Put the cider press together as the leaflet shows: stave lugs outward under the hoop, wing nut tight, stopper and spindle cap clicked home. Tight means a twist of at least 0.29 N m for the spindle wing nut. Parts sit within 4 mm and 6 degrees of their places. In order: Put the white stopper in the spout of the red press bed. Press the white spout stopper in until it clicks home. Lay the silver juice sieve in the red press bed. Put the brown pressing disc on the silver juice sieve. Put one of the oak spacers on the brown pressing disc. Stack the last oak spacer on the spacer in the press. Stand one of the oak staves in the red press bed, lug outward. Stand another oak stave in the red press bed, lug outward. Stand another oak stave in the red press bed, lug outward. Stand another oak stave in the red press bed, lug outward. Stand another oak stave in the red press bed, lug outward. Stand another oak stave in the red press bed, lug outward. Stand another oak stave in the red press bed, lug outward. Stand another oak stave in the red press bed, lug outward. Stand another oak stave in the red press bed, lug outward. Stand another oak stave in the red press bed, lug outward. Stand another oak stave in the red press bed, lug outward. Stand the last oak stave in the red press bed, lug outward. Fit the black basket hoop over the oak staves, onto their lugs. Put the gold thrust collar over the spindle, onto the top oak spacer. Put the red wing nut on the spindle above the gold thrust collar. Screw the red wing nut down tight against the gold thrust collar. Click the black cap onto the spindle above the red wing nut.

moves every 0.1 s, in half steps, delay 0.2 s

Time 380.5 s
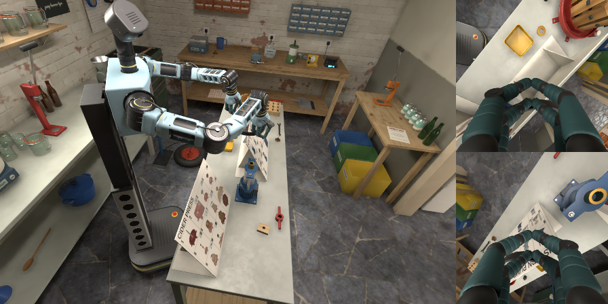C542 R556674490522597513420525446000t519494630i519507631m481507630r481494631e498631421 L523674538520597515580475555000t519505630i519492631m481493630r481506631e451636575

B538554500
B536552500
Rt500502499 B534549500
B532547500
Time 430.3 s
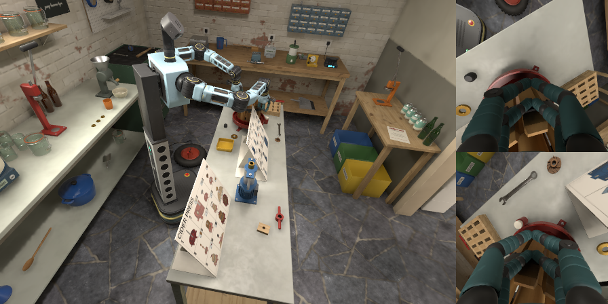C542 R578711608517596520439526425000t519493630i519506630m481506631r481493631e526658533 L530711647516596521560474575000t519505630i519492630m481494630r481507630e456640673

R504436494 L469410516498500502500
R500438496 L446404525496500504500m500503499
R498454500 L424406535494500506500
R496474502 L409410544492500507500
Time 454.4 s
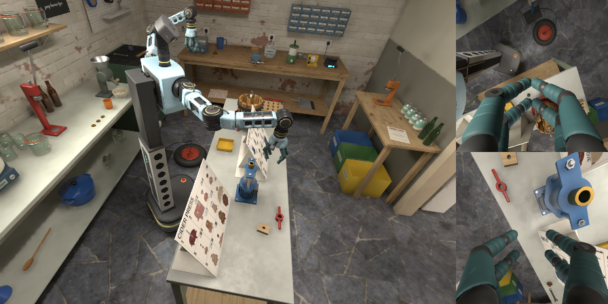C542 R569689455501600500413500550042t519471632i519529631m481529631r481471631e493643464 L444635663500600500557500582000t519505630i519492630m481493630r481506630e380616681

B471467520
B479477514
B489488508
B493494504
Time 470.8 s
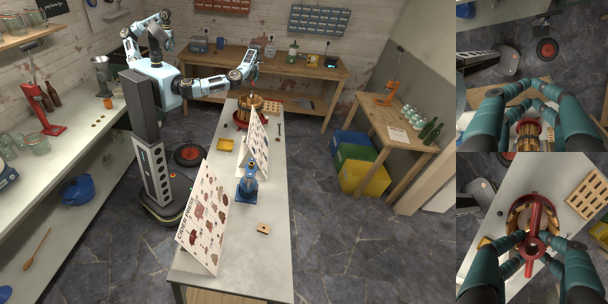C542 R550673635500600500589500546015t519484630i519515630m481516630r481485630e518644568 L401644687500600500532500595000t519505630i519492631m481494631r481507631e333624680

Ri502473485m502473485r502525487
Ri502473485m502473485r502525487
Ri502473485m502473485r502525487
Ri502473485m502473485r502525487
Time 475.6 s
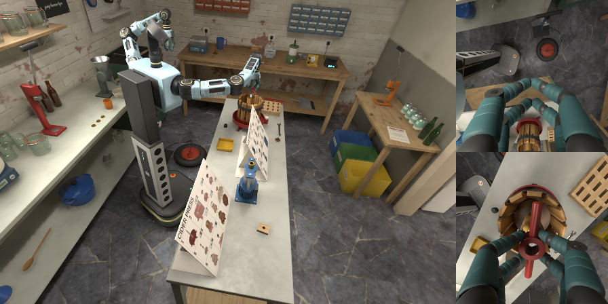C542 R554685628499600501589500545016t519484630i519515630m481516630r481485630e520649562 L402644686500600500532500595000t519505630i519492630m481494630r481507631e334624681

R497510497i503473485m503472485r503525487
R496508498i503473485m503472485r503525487
R496510498i503473485m503472485r503525487
R498510499i503473485m503472485r503525487
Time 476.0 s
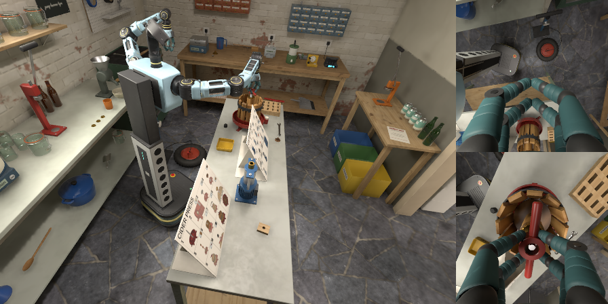C542 R554688628499600501589500545016t519484630i519515630m481516630r481485630e520650561 L402644686500600500532500595000t519505630i519492630m481494630r481507631e334624681

R498510499i503473485m503472485r503525487
R498510499i503473485m503472485r503525487
R497510497i503473485m503472486r503525488
R496510498i503473485m503473485r503525487
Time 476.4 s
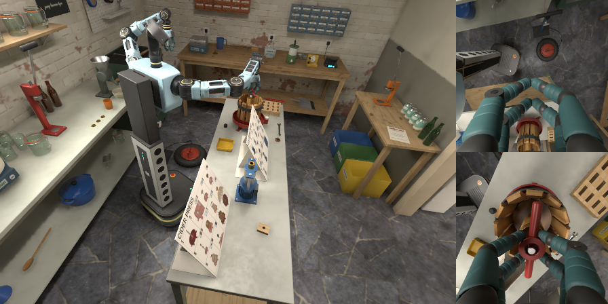C542 R554690628499600501589500545016t519484630i519515630m481516630r481485630e520651561 L401644686500600500532500595000t519505630i519492630m481494630r481507631e334624681

R498498499t499518492i503473485m503472485r503525487
Ri503473485m503472485r503525487
Ri503473485m503472485r503525487
Ri503474485m503473485r503525487
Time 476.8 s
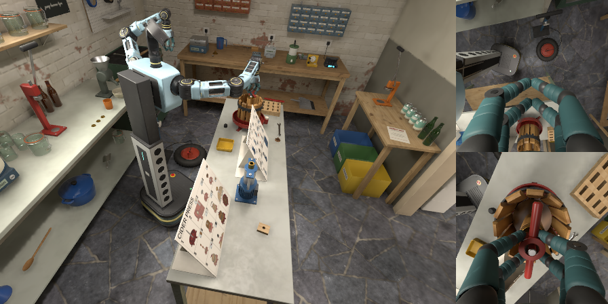C542 R554691628500600501589500545015t519484630i519515630m481516630r481485629e520651561 L401644686500600500532500595000t519505630i519492630m481494630r481507631e334624681

Ri503474485m503473485r503525487
Ri503474485m503472485r503525487
R498498499500502500500t499518493i503474486m503473486r503525488
R498498499500532500500i503474486m503473486r503525488
R498500499500576500500i503474486m503473486r503525488
R496500498500612500500i503474486m503473485r503525487
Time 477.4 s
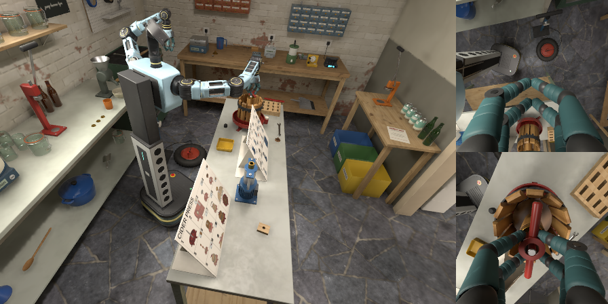C542 R554691628500600500590500544015t519484630i519515629m481516630r481485630e520651561 L401644686500600500532500595000t519505630i519492630m481494630r481507631e334624681

R496500498501626498500i503474486m503473485r503525487
R498500499501630498500t499518492i503474486m503472485r503525487
R498500499501632498500i503474486m503472485r503525487
R498500499500632500500i503474486m503473485r503525487
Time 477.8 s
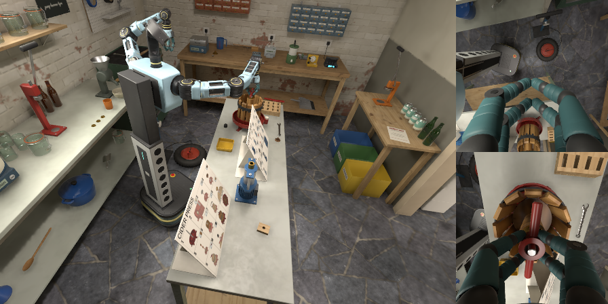C542 R554691628500600500598500480015t519484630i519515629m481516629r481485630e520651561 L402644686500600500532500595000t519505630i519492630m481494630r481507631e334624681

R498500499500632500500i503474486m503473485r503525487
R498500499500632500500i503474486m503472485r503525487
R498502499501632498500i503474486m503472485r503525487 Li500503498
R498500499501630498500i503474486m503472485r503525487
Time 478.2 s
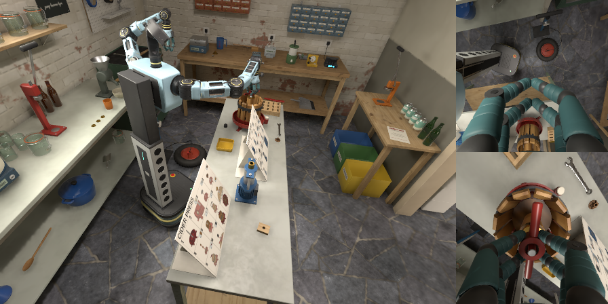C542 R554691628500600500553500415015t519484630i519515629m481516630r481485630e520652561 L401644686500600500532500595000t519505630i519492630m481494630r481507631e334624681

R498500499500630500500i503474486m503472485r503525487
R498500499500632500500i503474486m503473485r503525487 Li500503499
R498500499500632500500i503474486m503472485r503525487
R498500499500632500500i503474486m503472485r503525487
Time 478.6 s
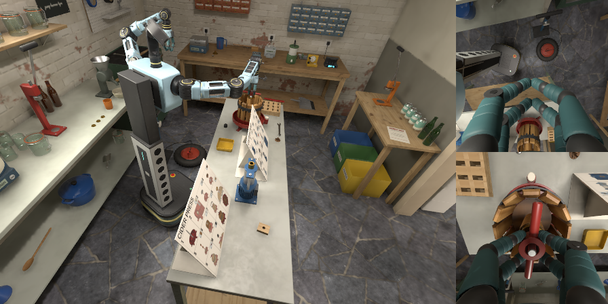C542 R554691628500600500475500403015t519484630i519515630m481516630r481485630e520653561 L401644686500600500532500595000t519505630i519492630m481494630r481507631e334624681

R498500499500632500500i503474486m503472485r503525487
R498500499498632499500i503474486m503472485r503525487
R498500499498630499500i503474486m503472485r503525487
R498500499500630500500i503474486m503473485r503525487
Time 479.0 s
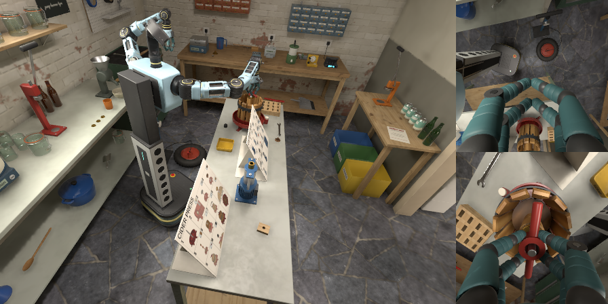C542 R554691628500600500412500452015t519484630i519515629m481516630r481485630e520653561 L401644686500600500532500595000t519505630i519492630m481494630r481507631e334624681

R498500499500632500500i503474486m503473485r503525487
R498500499500632500500i503474486m503473485r503525487
R498500499500632500500i503474486m503473485r503525487
R498500499500630500500i503474486m503473485r503525487
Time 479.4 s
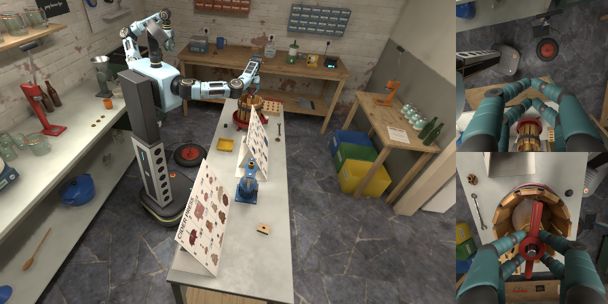C542 R554691628500600499405500530015t519484630i519515629m481516629r481485630e520654562 L401644686500600500532500595000t519505630i519492630m481494630r481507631e334624681

R498500499500630500500i503474486m503473485r503525487
R498500499500632500500i503474486m503473485r503525487
R496500498500630500500i503474486m503473485r503525487
R496500498502600501500i503474486m503473485r503525487 Li500504498
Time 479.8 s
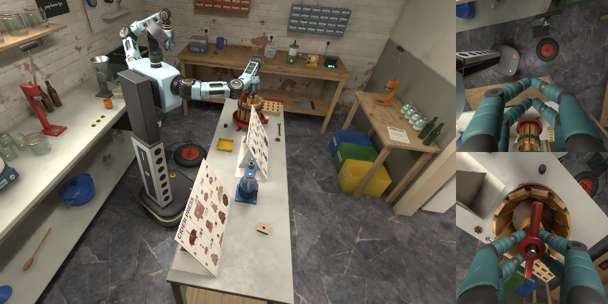C542 R554691628500600500466500594015t519484630i519515629m481516629r481485630e520655562 L401644686500600500532500595000t519505630i519492630m481494630r481507631e334624681

R498500499502556501500i503474486m503473485r503525487
Ri503474486m503473485r503525487
Ri503474486m503473485r503525487 Li500504499
Ri503474486m503473485r503525487
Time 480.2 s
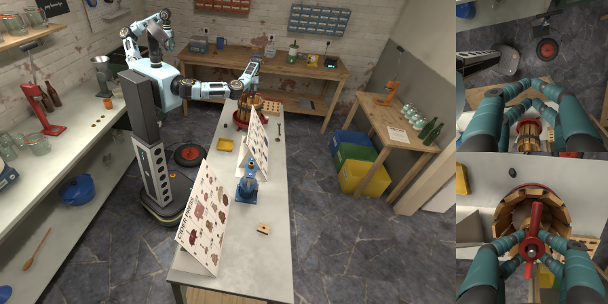C542 R554692628499600500509500600015t519484630i519515629m481516629r481485630e520655562 L402644686500600500532500595000t519505630i519492630m481494630r481507631e334624681

R498500499500500500500t499516493i502476488m502475487r502523489
Rt500508498i501489496m501488496r501511496
Rt500499500i500501500m500501500r500499500
Rt500497500i500503500m500503500r500497500
Rt500496500i500504500m500504500r500496500
Rt500487500i500514500m500514500r500486500
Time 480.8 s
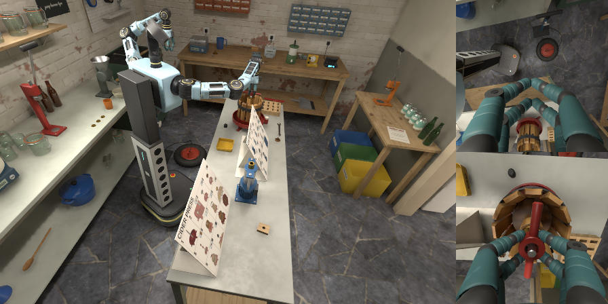C542 R554691628500600500510500600018t519482631i519516630m481517630r481483630e520655562 L401644686500600500532500595000t519505630i519492630m481494630r481507631e334624681

Rt500473500i500530500m500526501r500471500
R497498497t500466500i500538500m500535501r500460499
Rt500468501i500535501m500536501r500465501
Ri500524500r500476500
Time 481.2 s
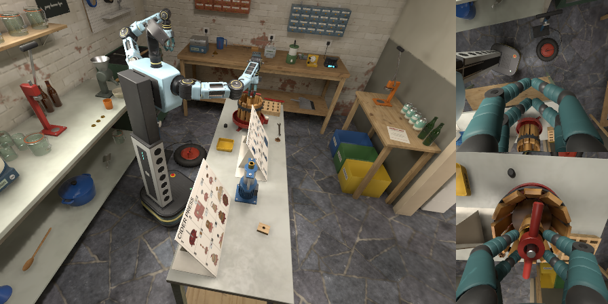C542 R554692628499600500510500600045t519468631i519529630m481529631r481471631e520655562 L402644686500600500532500595000t519505630i519492630m481494630r481507631e334624681

Rt500489500m500514499
Rt500495499
Ri500502500
hold
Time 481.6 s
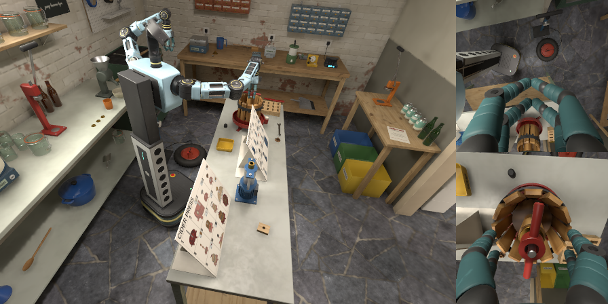C542 R554692628499600500510500600112t519436632i519564631m481564632r481435631e520655562 L401644686500600500532500595000t519505630i519492630m481494630r481507631e334624681

hold
R498488499
R498476499
R497464497498496499500 Li500503498
R497458497499490497500
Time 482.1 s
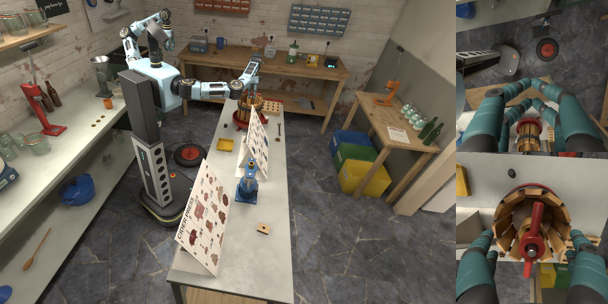C542 R554691628499600500510500600112t519434631i519566631m481566631r481434631e520655562 L401644686500600500532500595000t519505630i519492630m481494630r481507631e334624681

R499458493498474490500
R500462489495458481500 Li500503499
R502472486496444474500
R503478484497438472500
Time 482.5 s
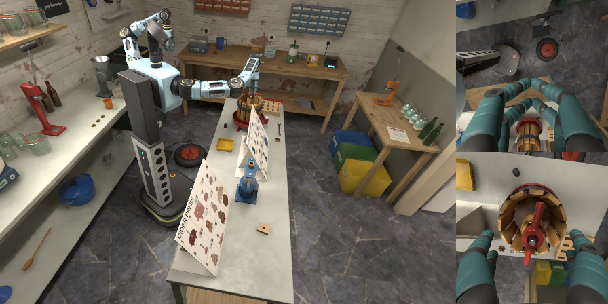C542 R554684628503600499500501600112t519434631i519566631m481566631r481434631e520653563 L401644686500600500532500595000t519505630i519492630m481494630r481507631e334624681

R503484484499436471500
R503488482501438472500 Lm500503498
R503490482503438473500
R503490482507438475500
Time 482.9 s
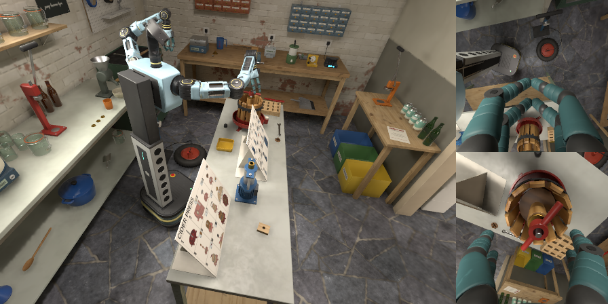C542 R555680625520598502463505593112t519434631i519566631m481566631r481434631e520651557 L401644686500600500532500595000t519505630i519492630m481494630r481507631e334624681

R503490482511438474500 Li500504499m500503499
R503492482513438475500
R503494482517440477500
R506494481518440479500
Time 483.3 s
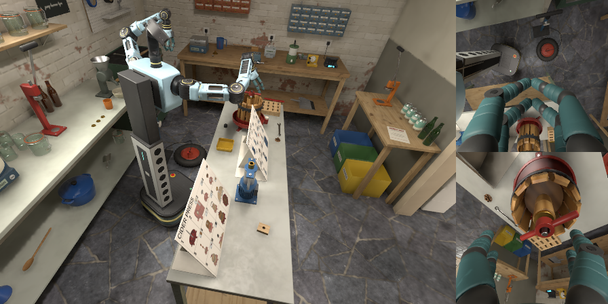C542 R557678623533593517432511573112t519434631i519566631m481566631r481434631e520653545 L401644686500600500532500595000t519505630i519492630m481493630r481507631e334624681

R506500481520440483500
R506504481522440485500
R504512484521450487500
R503520488517464492500
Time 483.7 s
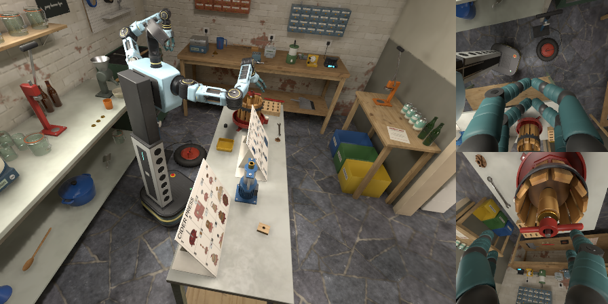C542 R558678620534585540411514544112t519434631i519566631m481566631r481434631e518654531 L401644686500600500532500595000t519505630i519492631m481493630r481507631e334624681

R501526492510480496500
R500530496
R499530497
R496528498
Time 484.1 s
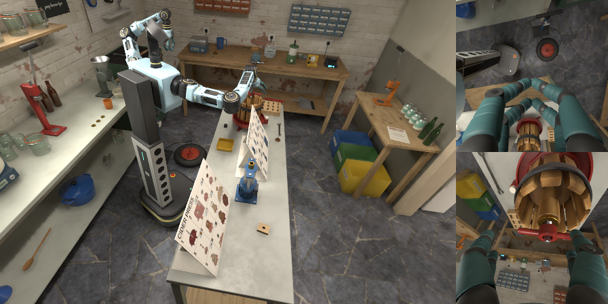C542 R559682619528580554405516526112t519433631i519566631m481566631r481434631e514654521 L401643685500600500532500595000t519505630i519492631m481493630r481507631e334624681

R496520498
hold
R498502499500498500500
hold
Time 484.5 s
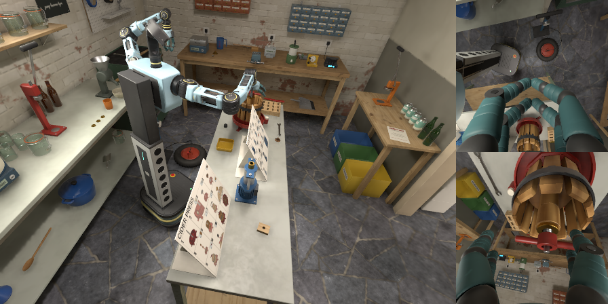C542 R558686619528580554405516526112t519433631i519566631m481566631r481434631e513655519 L402644686500600500532500595000t519505630i519492631m481493630r481507631e334624681

hold
R492496508 Lr500496498
R487496521502502501500
R484496539
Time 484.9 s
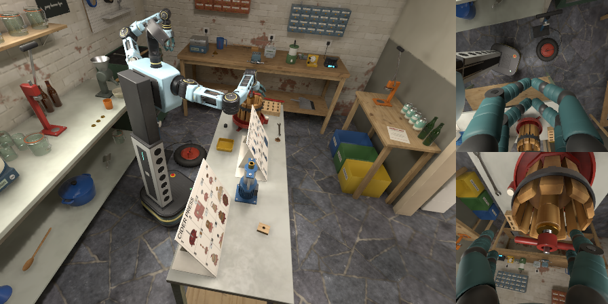C542 R558687619527580554404516525112t519433631i519566631m481566631r481434631e513655520 L402644686500600500532500595000t519505630i519492631m481493630r481507631e334624681

R488498554
R501498570
R518500580e527506579
R541500576e524504586
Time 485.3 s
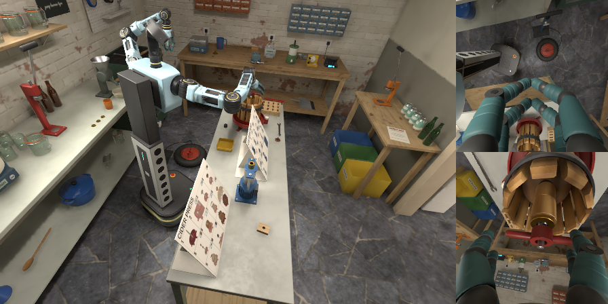C542 R557686626527579554405515526112t519433631i519566631m481566631r481434631e515656524 L401643686500600500532500595000t519505630i519492631m481493630r481506630e334624681

R562498563e519502584
R579498538e512504573
R589498512i500499500
R587500480
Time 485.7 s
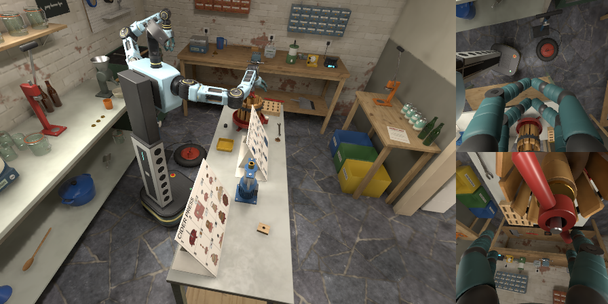C542 R565686639526580554404514525112t519433631i519567631m481566631r481434631e520657538 L402644686500600500532500595000t519505630i519492631m481493630r481506630e334624681

R581500454
R563500429i500497501 Li500503498
R543500414i500496501
R511500407i500496502 Lr500497499
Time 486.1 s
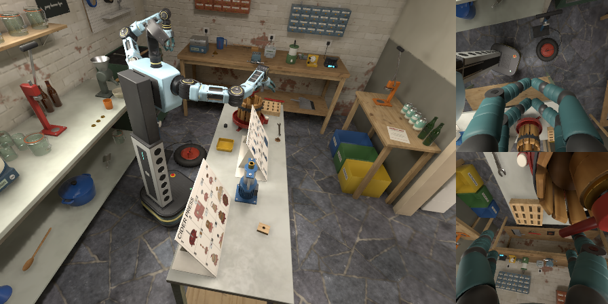C542 R581687634527580554404514525112t519433631i519568630m481566631r481434631e520657544 L401644686500600500532500595000t519505630i519492631m481493630r481506630e334624681

R485500409 Li500503499
R455500418
R432500434
R415500459
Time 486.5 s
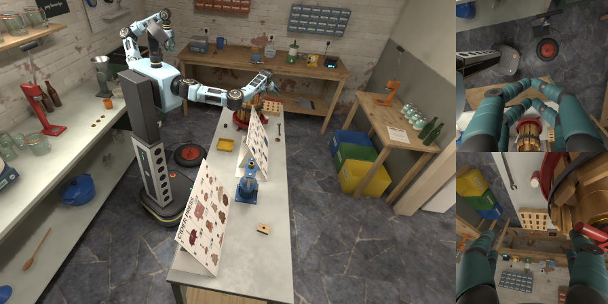C542 R582687620528579554405515526112t519433631i519565632m481566631r481434631e519657534 L402644686500600500532500595000t519505630i519492630m481493630r481506630e334624681

R406500486
R406500516i500502499
R412500543i500503498
R432500567i500505498
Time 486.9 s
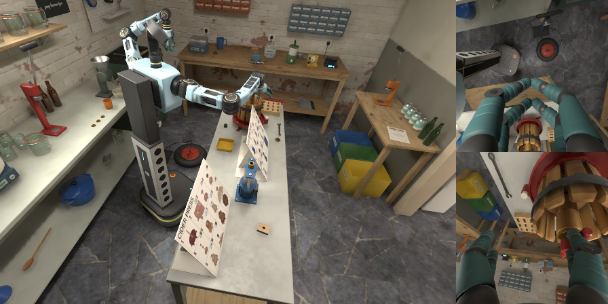C542 R566687614529579554405516527112t519433631i519562633m481566631r481434631e513655518 L402643685500600500532500595000t519505630i519492630m481493630r481506630e334624681

R454500583
R485500591i500505498
R512500590i500505498
R540498580
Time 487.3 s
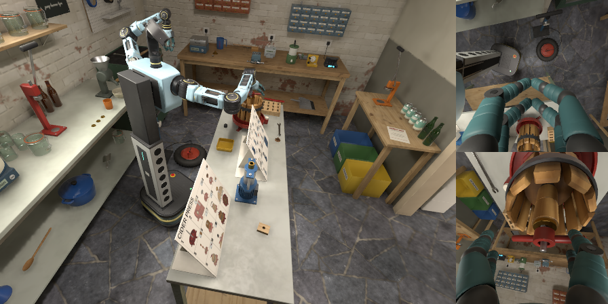C542 R557687627527579554405515526112t519434631i519565631m481566631r481434631e516657527 L402644686500600500532500595000t519505630i519492630m481493630r481506630e334624681

R560498563e519504584
R579498538
R589498510i500499501
R589498479i500497501
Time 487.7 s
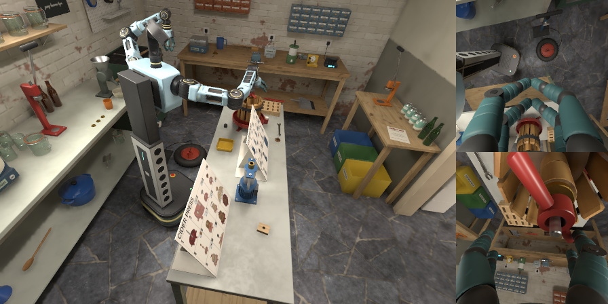C542 R565688639526580554404514525112t519434631i519570629m481566631r481434631e519659539 L401644686500600500532500595000t519505630i519492630m481493630r481506630e334624681

R582500455i500496502 Lm500504498
R562500431i500495502
R541500413i500495502 Li500504498
R512500405i500495502 Li500504499m500504499
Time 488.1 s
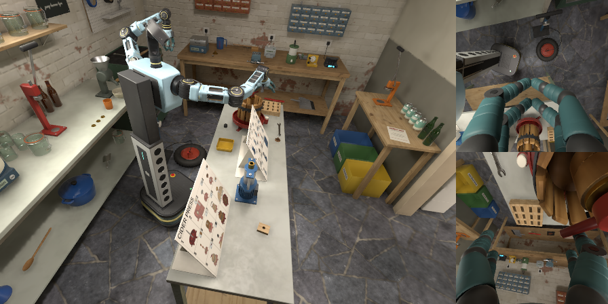C542 R581688634526580555404514525112t519433631i519569630m481566631r481434631e520658544 L401644686500600500532500595000t519505630i519492630m481493630r481507631e334624681

R485500407i500495502
R457500418
R432500434
R414500461
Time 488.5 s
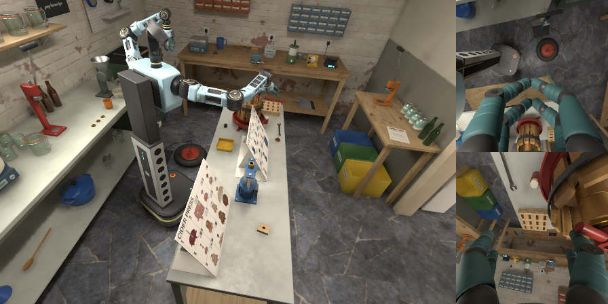C542 R582688620528579554405515526112t519433631i519565632m481566631r481434631e519658534 L402644686500600500532500595000t519505630i519492631m481494631r481507631e334624681

R404500485
R406500516i500502499
R415500542i500503499
R432500567i500505498
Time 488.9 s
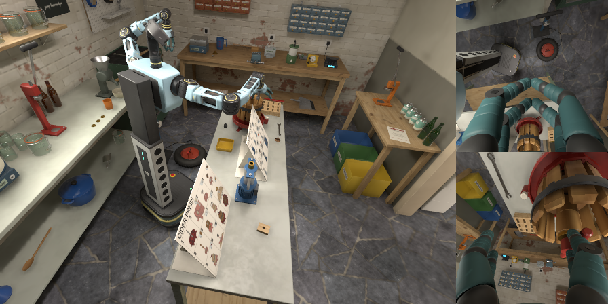C542 R568688614529579554405516527112t519433631i519562633m481566631r481434631e513655519 L402643685500600500532500595000t519505630i519492631m481494631r481507631e334624681

R454500583i500505498
R483500591i500506498
R511498592i500505498e530514589
R540498580
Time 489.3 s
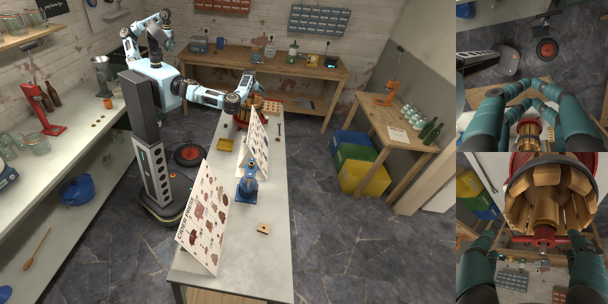C542 R557688625528579554405515526112t519434631i519564632m481566631r481434631e515657523 L402644686500600500532500595000t519505630i519492631m481494631r481507631e334624681

R562498563
R580500536
R589500510
R589500479i500498501 Lm500503498
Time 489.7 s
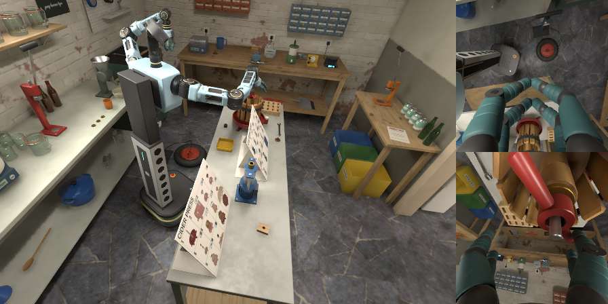C542 R565688639526580554404514525112t519433631i519569630m481566631r481434631e519659538 L401644686500600500532500595000t519505630i519492631m481494631r481507631e334624681

R582498455i500497502
R564498432i500495502
R541500413
R511500407i500494502
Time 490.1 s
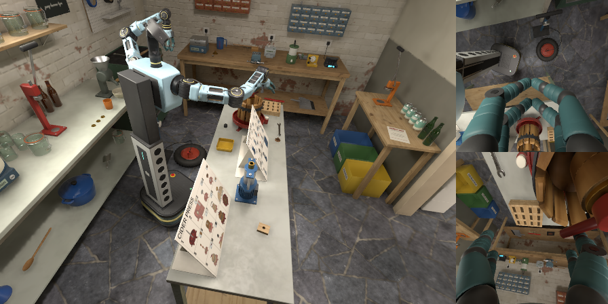C542 R580689636526580554404514525112t519433631i519570630m481566631r481434631e520659545 L401644686500600500532500595000t519505630i519492631m481493630r481507631e333624681

R485500407
R457500418
R432500434i500498501
R413500459
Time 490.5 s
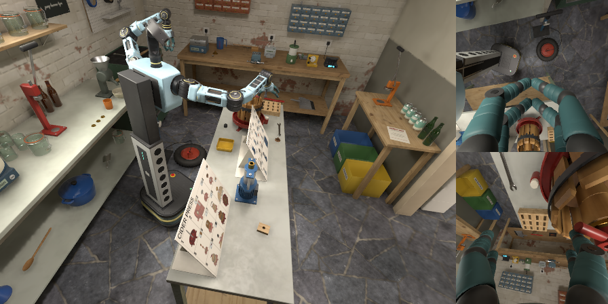C542 R582689620528579555405515526112t519433631i519565631m481566631r481434631e519659534 L402644686500600500532500595000t519505630i519492631m481493630r481507631e333624681

R404500485i500501500
R406502516
R415502542i500504499
R432502567i500505498
